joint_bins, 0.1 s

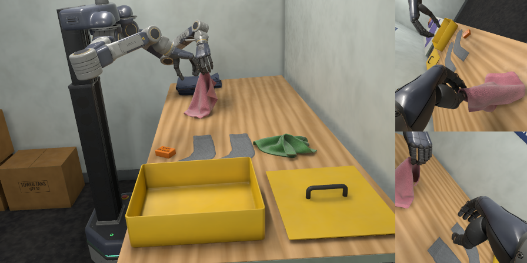R joints 88 85 -81 132 75 -56 23, 403 -216 281, 16 7 -98, 90 41 17, 41, tips 14 19 124, 21 75 125, 4 75 125, -13 76 122, -28 77 110. L joints 37 56 -56 93 81 -92 -61, 473 91 220, 21 -3 -98, 18 98 0, 0, tips 17 -45 122, 22 -58 125, 4 -56 123, -13 -54 121, -28 -55 109. Torso joints 625. Base. Camera 484 -1746 639, -4 93 -38, 100 1 -8

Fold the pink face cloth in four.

126 128 127 128 126 127 130 110 128 128 128 128 128 128 128 128 128 128 128 128 128 128 128 128 126 128 121 126 131 118 0 128 128 128 128 128 128 128 128 128 128 128 128 128 128 128 128 128 128 128
